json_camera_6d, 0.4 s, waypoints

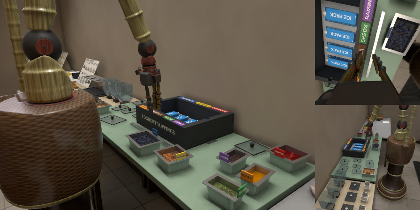R -17 10 1146, 10 92 37, -67 34 -67, 33. Base. Camera 491, -3 -96 -29
{"arm": {"position": [-0.017, 0.010, 1.146], "rotation": [0.739, 0.176, -0.650, -0.666, 0.338, -0.665], "gripper": 0.033}, "base": [0.000, 0.000, 0.000]}

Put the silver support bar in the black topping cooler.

{"arm": {"position": [-0.035, 0.042, 1.133], "rotation": [0.558, 0.229, -0.798, -0.820, 0.300, -0.488], "gripper": 0.033}, "base": [0.000, 0.000, 0.000]}
